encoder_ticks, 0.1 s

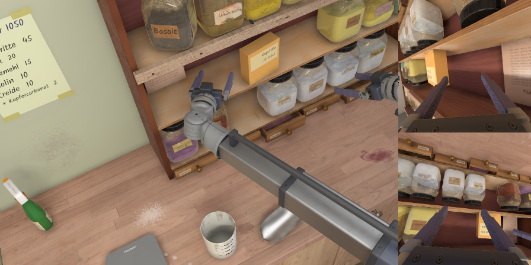R joints 3 2 36 5 -30 -5, 694 -189 295, 87 0 -50, 0 100 0, 80. L joints 9 187 162 76 -60 -83, 940 116 366, 63 -75 -20, 76 65 0, 80. Torso joints 839. Camera 201 598 1184, 56 -30 -77, -59 -79 -13
2078,2,36,2103,1706,1987,80,2156,187,162,2918,1367,1102,80,839

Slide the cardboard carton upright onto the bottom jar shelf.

2078,2,36,2102,1706,1987,80,2159,194,169,2931,1259,1074,80,839
